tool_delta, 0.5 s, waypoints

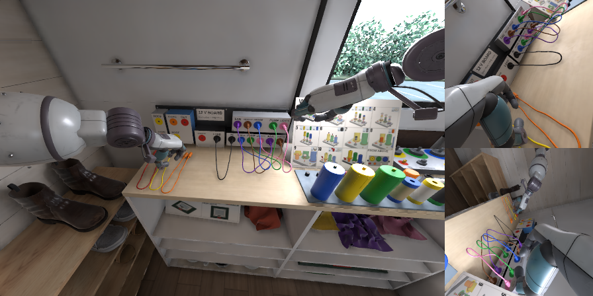R 279 202 445, 6 77 64, -100 1 8, 14, tips 24 34 133, 26 82 136, 9 54 93. L -210 400 461, -20 97 17, -61 2 -79, 14, tips 24 -34 133, 26 -82 135, 9 -55 92. Base. Head 0 35. Camera 455, 0 58 81, 100 0 0

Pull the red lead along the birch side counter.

R500500500500500500501t500500501i500500500m500500500 L479641528484506436501t500500500i500500500m500500500 B500500500
